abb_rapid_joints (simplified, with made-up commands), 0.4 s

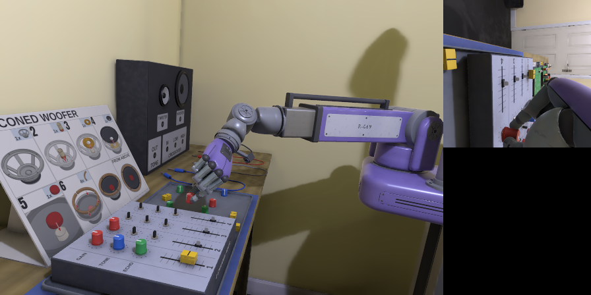R joints -43 90 69 43 -54 -116, 480 543 85, 54 43 -72, -63 78 -1, 0, tips 15 37 121, 17 62 122, 7 32 73, -8 28 67, -17 30 58. Torso joints 561. Camera 172 1071 332, 42 -88 -22, -89 -44 7
MoveAbsJ [-43.3,90.3,68.7,43.4,-53.6,-115.7], v10, fine, tool0;
g_MoveTo 0.0;
Set_thumb [14.8,36.8,121.0];
Set_index [17.1,61.9,122.3];
Set_middle [6.8,31.5,73.3];
Set_ring [-8.0,28.3,66.6];
Set_little [-16.5,30.3,57.5];
Set_torso [561.0];

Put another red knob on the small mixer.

MoveAbsJ [-48.4,90.9,143.1,27.9,-40.8,-92.1], v800, fine, tool0;
Set_thumb [17.8,55.0,113.9];
Set_index [19.0,43.2,116.4];
Set_middle [6.8,32.5,70.5];
Set_ring [-8.0,28.3,63.3];
Set_little [-16.1,30.4,57.3];
